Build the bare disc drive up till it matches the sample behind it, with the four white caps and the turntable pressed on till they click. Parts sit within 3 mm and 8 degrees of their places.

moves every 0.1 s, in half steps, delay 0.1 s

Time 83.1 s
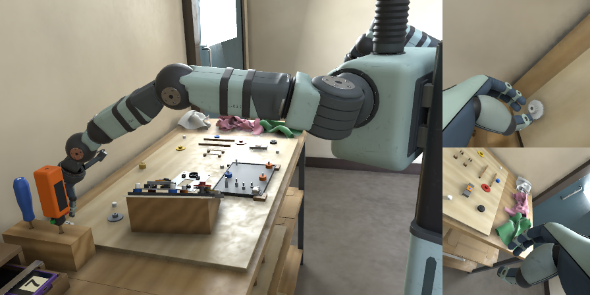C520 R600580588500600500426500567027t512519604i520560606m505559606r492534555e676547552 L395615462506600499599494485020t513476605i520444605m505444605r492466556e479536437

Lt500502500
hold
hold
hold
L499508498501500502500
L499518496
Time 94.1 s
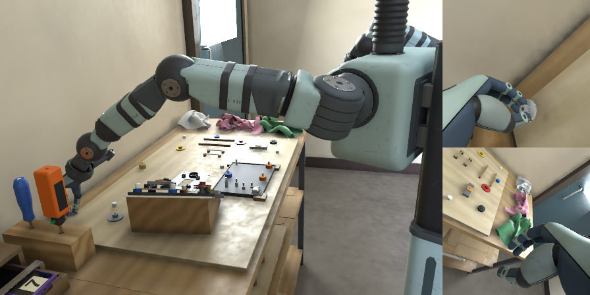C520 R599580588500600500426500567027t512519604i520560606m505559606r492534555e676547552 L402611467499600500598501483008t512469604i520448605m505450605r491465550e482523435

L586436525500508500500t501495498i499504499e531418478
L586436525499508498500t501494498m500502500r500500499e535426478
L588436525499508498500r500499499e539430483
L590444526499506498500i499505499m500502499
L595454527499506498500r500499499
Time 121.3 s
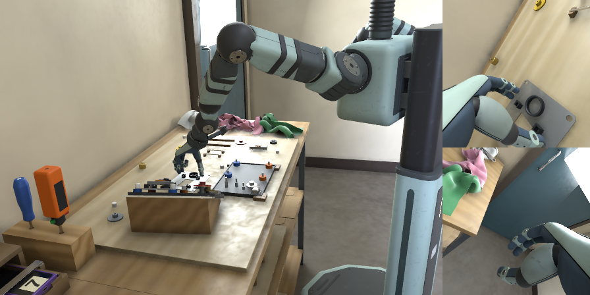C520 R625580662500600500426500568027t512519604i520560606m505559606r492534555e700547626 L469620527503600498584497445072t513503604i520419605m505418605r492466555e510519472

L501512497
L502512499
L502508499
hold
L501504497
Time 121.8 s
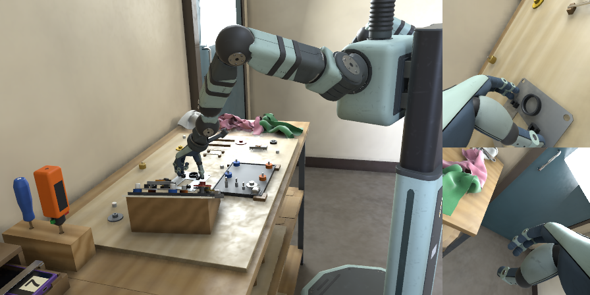C520 R625580662500600500426500568027t512519604i520560606m505559606r492534555e700547626 L469622527503600499584497446072t513503604i520419605m505419605r492466555e509520472

Lm501499501
hold
Lt500498500i500502500m501502501
Lt500495500i500505500m501505500
Lt500495500i500505500
Lt500495500i500505500m500505500
Lt500499500i500505500m500506500
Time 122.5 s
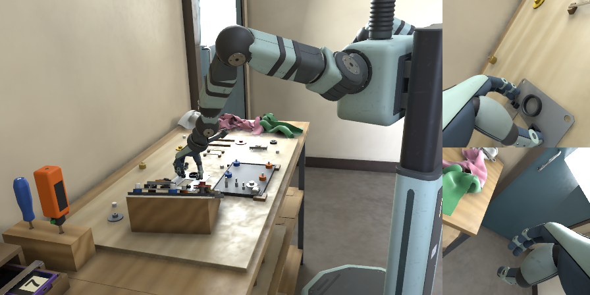C520 R625580662500600500426500568027t512519604i520560606m505559606r492534555e700547626 L469622528502600499584497446064t513499604i520424605m505422605r492466555e509521472

Li500505500
Li500505500m500505501
Li500505500m500505501
Li500505500m500505501
Li500505500
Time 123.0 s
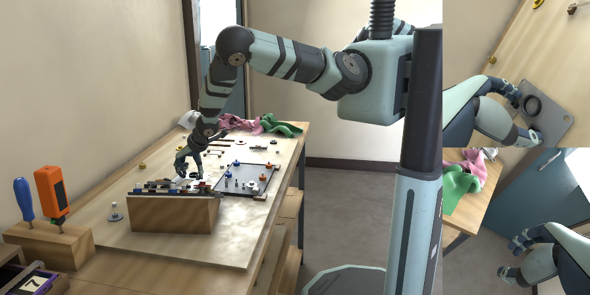C520 R625580662500600500426500568027t512519604i520560606m505559606r492534555e700547626 L469622528502600499584497445058t513500604i520431605m505426605r492466555e509521472

Li500505500m500505500
Li500505500m500501500
Lt500499500i500505500m500499500
Li500505500
Li500505500
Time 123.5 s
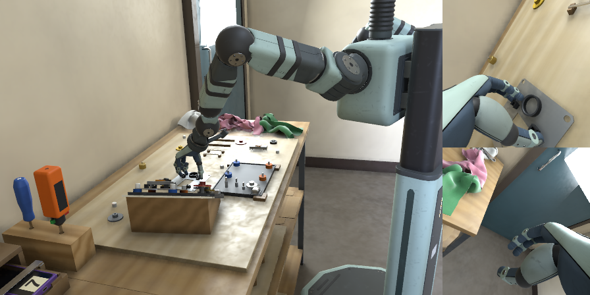C520 R625580662500600500426500568027t512519604i520560606m505559606r492534555e700547626 L469622528502600499584497445055t513499604i520439605m505426605r492466555e509521472

Li500505500
Li500505500
Lt500493500i500502499m500502500
Lt500485501i499505499m500506500r500500498
Lt501477499i499508497m500510499
Li499509498m500511499r500500497
L501498497t501478498i499510497
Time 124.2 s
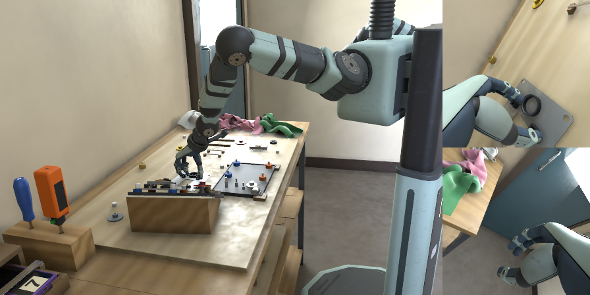C520 R625580662500600500426500568027t512519604i520560606m505559606r492534555e700547626 L469622527502600499584497446050t513497605i520442605m505427605r492466554e509521472

L501492497t500479498r500500498
L501486497r500500498
L501480497r500500498
L502476499
L502476499i499509498r500500498
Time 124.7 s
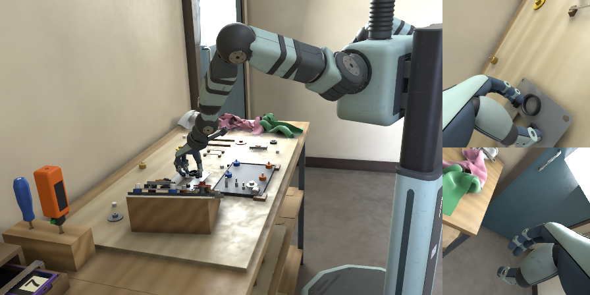C520 R625580662500600500426500568027t512519604i520560606m505559606r492534555e700547626 L469619527503600498584497446049t513496605i519442605m506427605r492466551e510518471

L502478499
L502482499
Lr500499498
hold
L499498498
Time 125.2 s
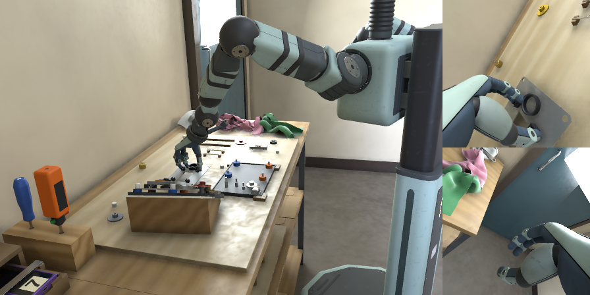C520 R625580662500600500426500568027t512519604i520560606m505559606r492534555e700547626 L470616527503600498584497446049t512496605i519442605m506427605r492466548e512516471

hold
Lr500499499
hold
L506494498500502500500
L515488500500510500500
L525486498498518501500
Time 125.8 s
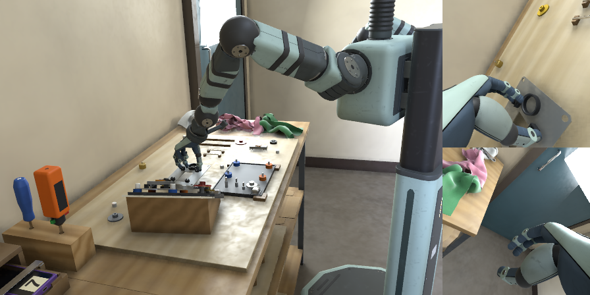C520 R625580662500600500426500568027t512519604i520560606m505559606r492534555e700547626 L470615527503600498583496444049t512496605i519442605m506427605r492464547e512515470

L533486498499524503500
L535486499499528503500
L540486500499530503500
L540484500499530503500e516494476
L539484498499530503500e515490483
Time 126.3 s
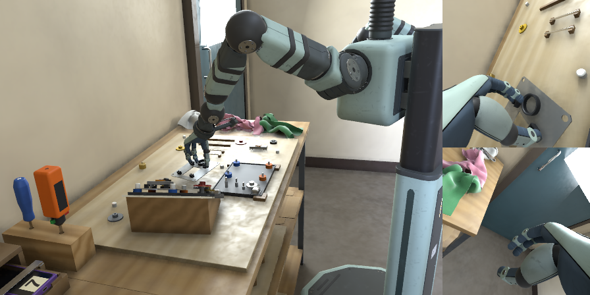C520 R625580662500600500426500568027t512519604i520560606m505559606r492534555e700547626 L479611527500600496567497426049t512496605i519442605m506427605r492464547e517512464

L539486498501530502500e515478500
L539488498501530502500e514468512
L539490498499530504500e512468517
L539490498499530504500t502480499m499512498r500499500e510470520
L539492498501530502500e509472522
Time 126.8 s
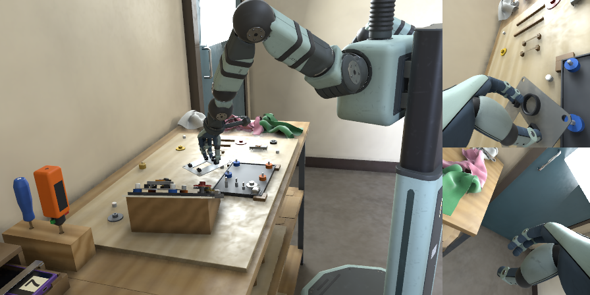C520 R625580662500600500426500568027t512519604i520560606m505559606r492534555e700547626 L489608527496600496544498410049t512496605i519442605m506427605r492464547e520505466

L539494498501530502500e507476523
L539496498501530502500e506478525
L539498498501530502500e504482526
L537500499501530504500e501484529
L539500498501530504500e499486530
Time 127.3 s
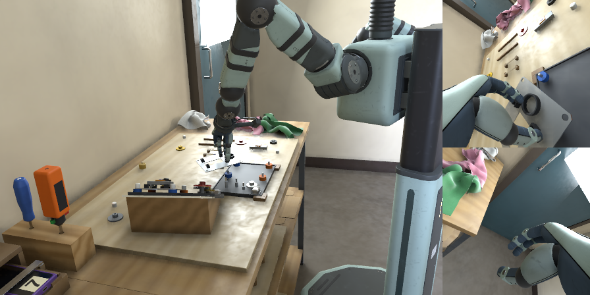C520 R625580662500600500426500568027t512519604i520560606m505559606r492534555e700547626 L499608527493600497517499401049t513496605i519442605m505427605r492464547e522499473

L539502496501530504500e498488532
L539504496501530502500e494492533
L537506499501530502500e493496536
L539506498501530502500t500479498i500508498m500510498e493500530
L539506496503530503500e495502516
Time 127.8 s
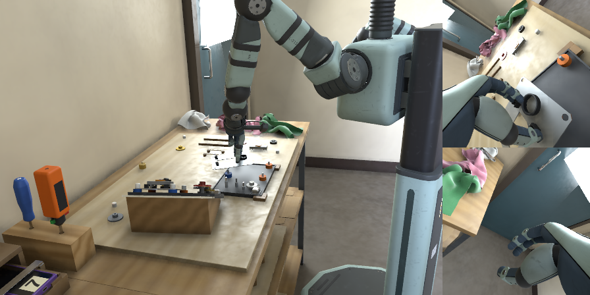C520 R625580662500600500426500568027t512519604i520560606m505559606r492534555e700547626 L509609527490599500488499401049t513496605i519442605m505427605r492464547e521497482

L539506496503530503500e494506506
L537508497503528501500
L533506498501526502500
L527506498501520502500
L518508498501514502500
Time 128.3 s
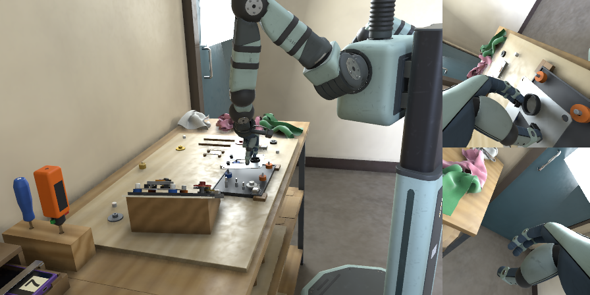C520 R625580662500600500426500568027t512519604i520560606m505559606r492534555e700547626 L519611527488599505463500407049t513496605i520442605m505427605r492464547e519498484

L512506498503508501500
hold
L501500497500500500500
hold
L501498497
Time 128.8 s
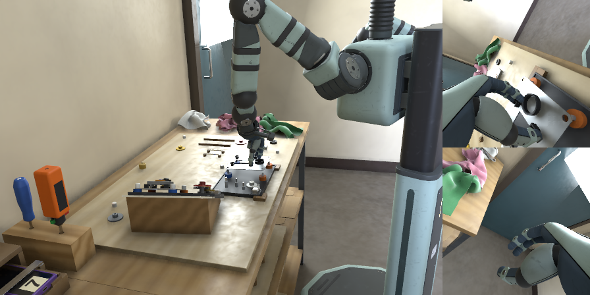C520 R625580662500600500426500568027t512519604i520560606m505559606r492534555e700547626 L521612527488599506458500409049t513496605i520442605m505427605r492464547e518499484

L501500497
L502506499501500502500
L503510501501500504500
L504510501502500506500
L502508499
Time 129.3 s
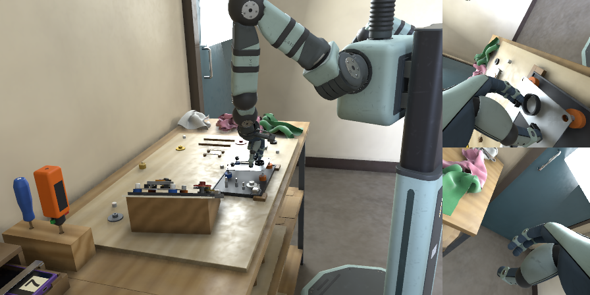C520 R625580662500600500426500568027t512519604i520560606m505559606r492534555e700547626 L521614527486599506458500409049t513496605i520442605m505427605r492464547e517501483

L502508499
L499508498
L501506497
L501506497
L501508497
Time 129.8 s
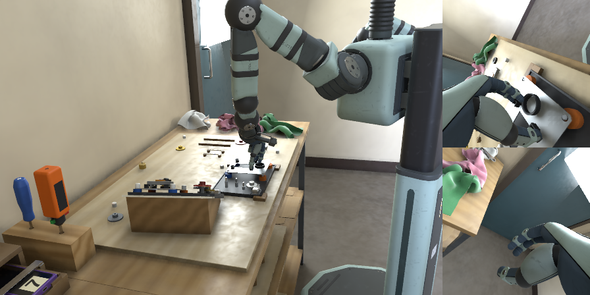C520 R625580662500600500426500568027t512519604i520560606m505559606r492534555e700547626 L521616528485599507458500409049t513496605i520442605m505427605r492464547e515503483

L501506497
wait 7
L499500496t500490500i499504499m500506499
Lt500501500i500501500m500501500
Li500499500m500499500
L501500497t500501500
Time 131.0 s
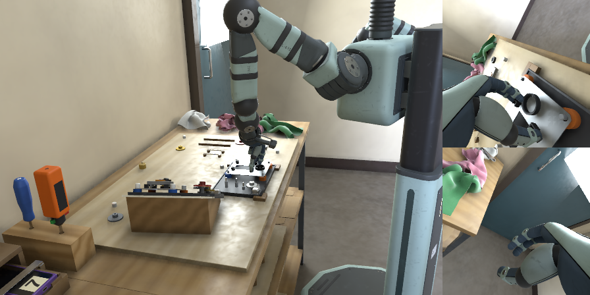C520 R625580662500600500426500568027t512519604i520560606m505559606r492534555e700547626 L521617527485599507458500409052t513498604i520440605m505425605r492464547e514504483

Li500499500m500499500
Lt500501500i500499500m500499500
Lt500505500i500495500m500495500
Lt500507500i500486500m500491500r500501504
Lt500507500i500483500m500491500
Li500484500m500496500r500501504
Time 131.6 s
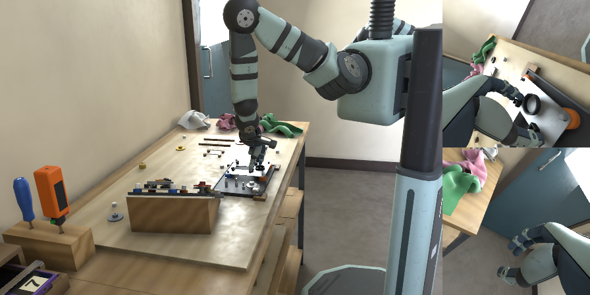C520 R625580662500600500426500568027t512519604i520560606m505559606r492534555e700547626 L521618527485599507458500409066t512503605i520431606m505418605r492464548e514504483

Lt501500500r500501504
Lt500498500m500502500r500501504
L500488500t500497500m500502500r500501504
L498472501m500502500
L486466515497494499500
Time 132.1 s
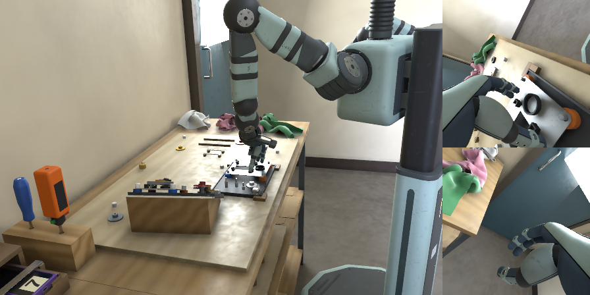C520 R625580662500600500426500568027t512519604i520560606m505559606r492534555e700547626 L521616527485599507458500409073t513503605i520419606m505417605r492466555e516502483

L464476539497484499500
L444488560497476497500
L432494570498472494500
L431496572498470494500
L429498573497470497500
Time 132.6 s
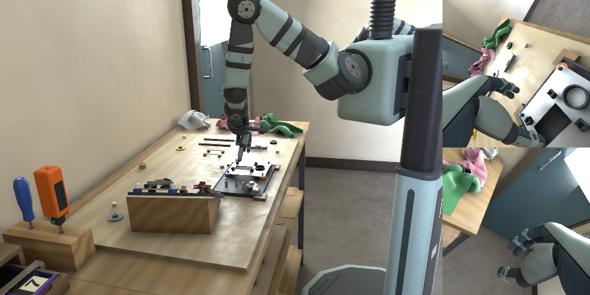C520 R625580662500600500426500568027t512519604i520560606m505559606r492534555e700547626 L508611541487599502476498403072t513503605i520419606m505418605r492466555e516500494

L430498571497470497500
L431496572499470496500
L429496573501470496500
L430500571499470496500
L428502571499468496500
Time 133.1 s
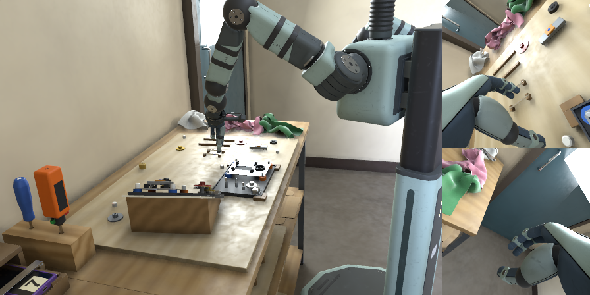C520 R625580662500600500426500568027t512519604i520560606m505559606r492534555e700547626 L488610561492600497504497400072t513503605i520419605m505418605r492466555e513505508

L431504572501470496500
L430506571501470496500
L429510569501470496500
L430512571501470496500
L431514568501472496500
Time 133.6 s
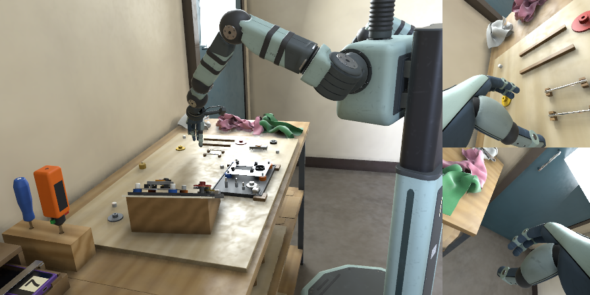C520 R625580662500600500426500568027t512519604i520560606m505559606r492534555e700547626 L469612581498600495531495405072t513503605i520419605m505418605r492466555e511517522

L438514562501474497500
L448512548499478498500
L461508536500484500500
L474504525502488499500
L485502513
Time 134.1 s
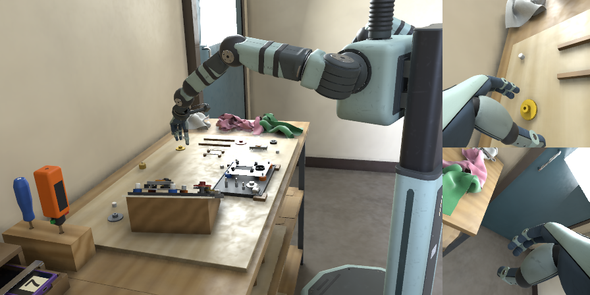C520 R625580662500600500426500568027t512519604i520560606m505559606r492534555e700547626 L456615596502600495550494413072t513503605i520419605m505418605r492466555e511533532

L493500504
hold
L501500496
hold
Lt500497500i500503500m500504500
L501500497500498500500t500493500i500506500m500507500
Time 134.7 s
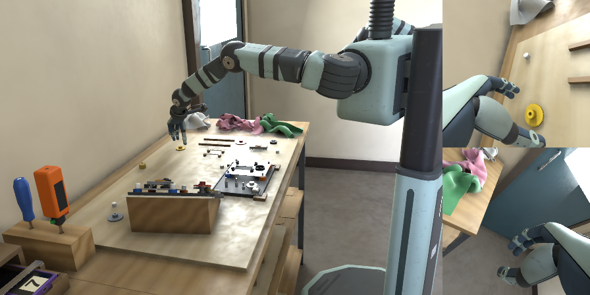C520 R625580662500600500426500568027t512519604i520560606m505559606r492534555e700547626 L454616597503600495551495414072t513503605i520419605m505418605r492466555e511534533

L499502496t500490500i500509500m500510500
L499504496t500489500i500511500m500511500
Lt500489500i500511500m500511500
L501502496t500489500i500511500m500511500
L499502496t500490500i500511500m500511500
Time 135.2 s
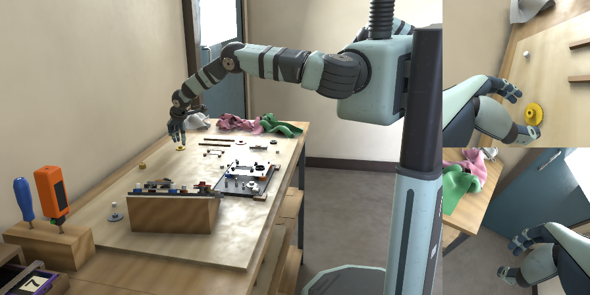C520 R625580662500600500426500568027t512519604i520560606m505559606r492534555e700547626 L454617597503600495552494415044t513489605i520433606m505433605r492466555e511535533

Lt500491500i500506500m500505500
L499502498t500497500i500505500m500505500
L501502497t500497500
L501502496t500496499i499504499m500504499
L499502496t500499500i500501500m500501500
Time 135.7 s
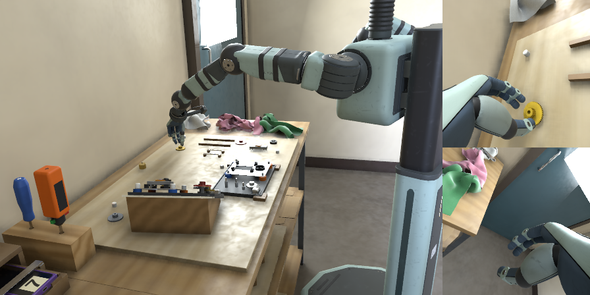C520 R625580662500600500426500568027t512519604i520560606m505559606r492534555e700547626 L454618597503600495552494415025t513480605i520443606m505442605r492466555e510536533

L499508496t500499500
L501516497i500499500
L501520497
L501516497
L501510497
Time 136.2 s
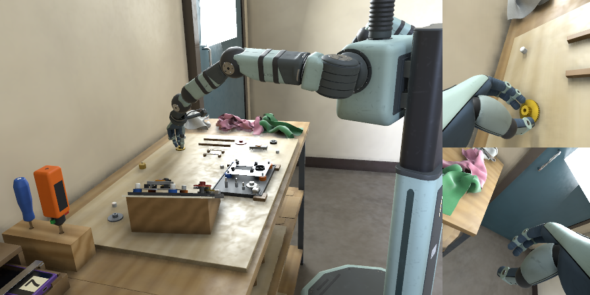C520 R625580662500600500426500568027t512519604i520560606m505559606r492534555e700547626 L453621597503600495552495415023t513479605i520443605m505443605r492466555e510539534

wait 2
L503506495m500498501
hold
L505504494t500496500i500503500m500501501
L505502494t500494500i500504500m500503501
L505500494i500504500
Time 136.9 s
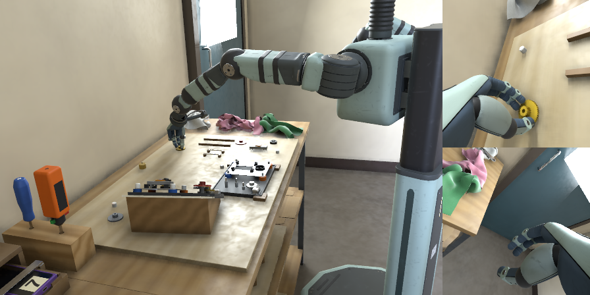C520 R625580662500600500426500568027t512519604i520560606m505559606r492534555e700547626 L453621597502600496552495415020t513477605i520444605m505445605r492466555e510539534

Lt500495500i500499500m500504501
Li500499500m500504501
Lt500500499m500504501
Lt500501500m500505500
L501502496m500505500
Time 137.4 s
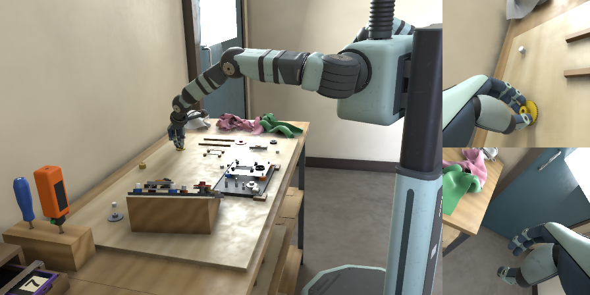C520 R625580662500600500426500568027t512519604i520560606m505559606r492534555e700547626 L454621597502600495552495415013t513473605i520444605m505451605r492466555e510539534

Lm500505500
Lt500496499i500502499m500501499
Lt501490497i499504499m500502498r500500498
Li499505499
L501498496m500503498r500500497
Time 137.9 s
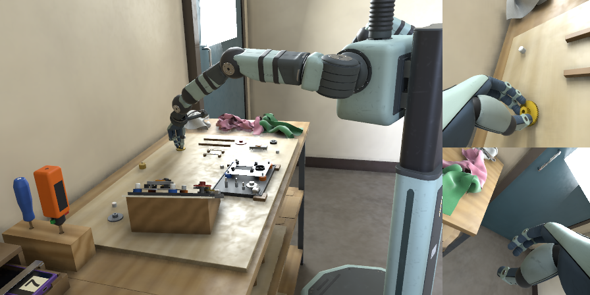C520 R625580662500600500426500568027t512519604i520560606m505559606r492534555e700547626 L454621597503600495552495415011t513472604i520445605m505453605r492466554e510539534

L501492496
L501482496r500500498
L499472498t499497500i500501500r500500498
L502468499r500500498
L501472497r500500498
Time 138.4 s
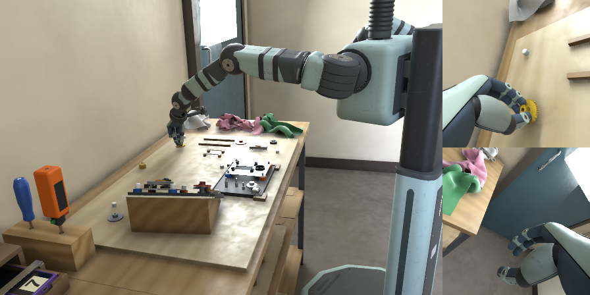C520 R625580662500600500426500568027t512519604i520560606m505559606r492534555e700547626 L454617596503600495552495415008t514471604i519448605m505453605r492466551e511535533

L501480497t499497499m500504499r500499499
Li500499500
L499496498t498497499
Lm499503499r500500501
hold
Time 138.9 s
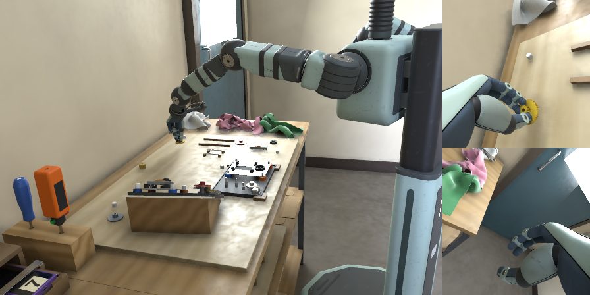C520 R625580662500600500426500568027t512519604i520560606m505559606r492534555e700547626 L454614596503600495552494415009t513471604i519448605m506453605r492465550e511533533

L507496489
L515494474500502500500
L525488454502504499500
L536484434503506501500
L546482420501508502500e496434436
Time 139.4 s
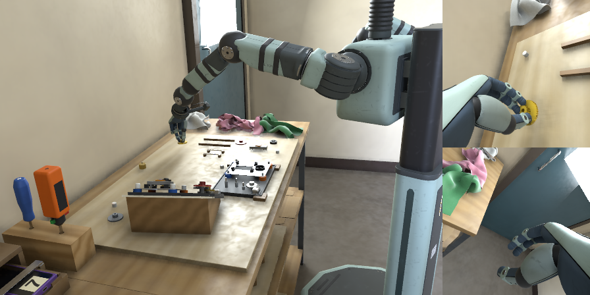C520 R625580662500600500426500568027t512519604i520560606m505559606r492534555e700547626 L459612588502600496550495413009t513471604i519447605m505453605r492465551e510523526

L551482410500510500500e498440429
L553482410501510497500
L553484408499510498500
L553486410500510500500t500496499i500502500m500504498
L553490408500508500500t500495499r500500499
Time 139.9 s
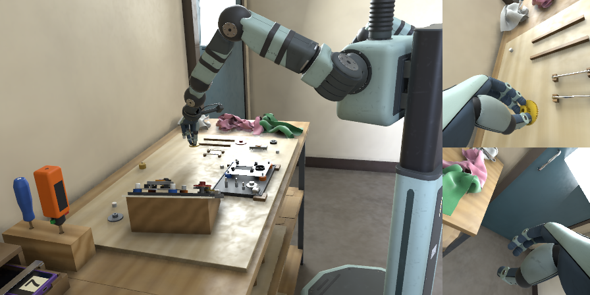C520 R625580662500600500426500568027t512519604i520560606m505559606r492534555e700547626 L472608564501600496542496409008t513471604i519448605m505453605r492465551e512508506

L553492408502508499500t500494498m500505498r500499498
L553494408500510500500t500494498i500502499
L553496408500510500500t499496498i500501499m500504498
L553500408500510500500
L553502408499510498500t499495499m500505498
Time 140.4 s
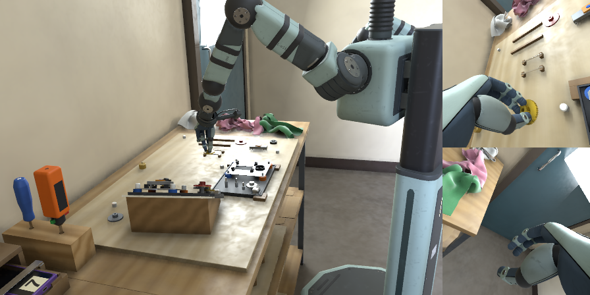C520 R625580662500600500426500568027t512519604i520560606m505559606r492534555e700547626 L487607539500600496534497406007t513471604i520449604m505454605r492464549e517501487

L553502410499510498500t499493498i500501500r499500499
L553504410502510499500e524484463
L553504408502508499500t499495498e519480494
L551504408500508500500t499496499m500504498e511482515
L549504411500508500500t499495499m500505498e502490520
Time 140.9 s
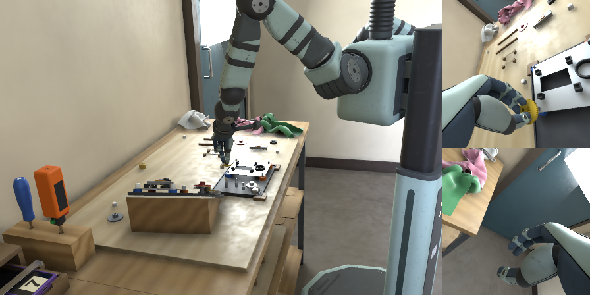C520 R625580662500600500426500568027t512519604i520560606m505559606r492534555e700547626 L501609514500600497525497403007t513471604i520449604m505453605r491464548e522496479

L545506418500508500500e492502521
L538506433500506500500t499493498m499505497e483512520
L525512452500504500500t499494498m499505498e479518513
L514520472t499496499i500499500m500504498
L506520487r501500501
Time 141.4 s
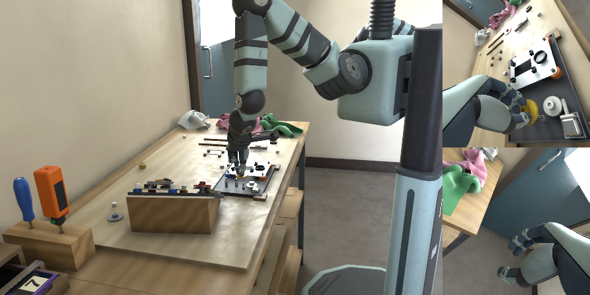C520 R625580662500600500426500568027t512519604i520560606m505559606r492534555e700547626 L509612500500600498520498402007t513471604i520449604m505454605r491464548e519499482

L503510495i499500500
Lt498498499i500500501m500503498
Lr500501502
hold
L501502497t499496499i500500499m499503499
